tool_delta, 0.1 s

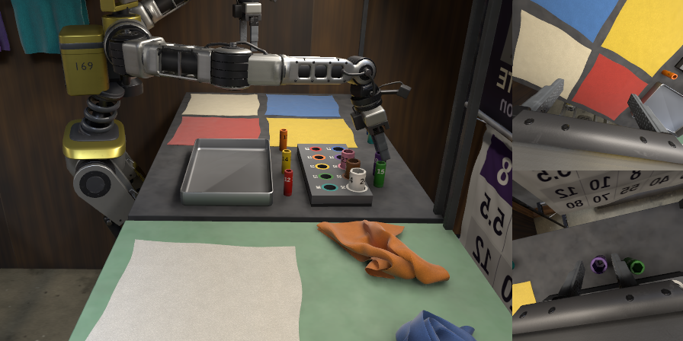R 310 441 1078, 37 93 1, 2 0 -100, 47. L -20 264 1487, 0 100 0, 27 0 -96, 110. Base. Camera 507, 1 42 91, 100 -1 0

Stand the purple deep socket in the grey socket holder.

R494501516500500500500 L500500500 B500500500
